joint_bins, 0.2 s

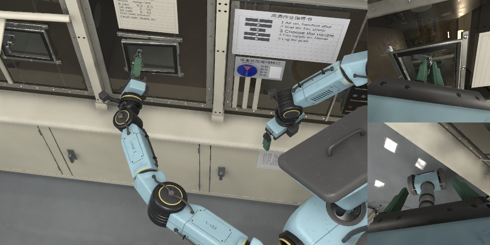R joints 148 9 -144 121 142 -43 58, 343 -98 980, 0 0 -100, 0 -100 0, 110. L joints 97 25 -113 46 40 26 133, 766 141 1111, 74 -67 0, -27 -29 92, 10. Torso joints 232. Camera -173 618 2707, 38 -26 -89, -60 -80 -3

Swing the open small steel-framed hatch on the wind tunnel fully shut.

128 128 128 128 128 128 128 255 127 116 118 103 122 147 144 0 128
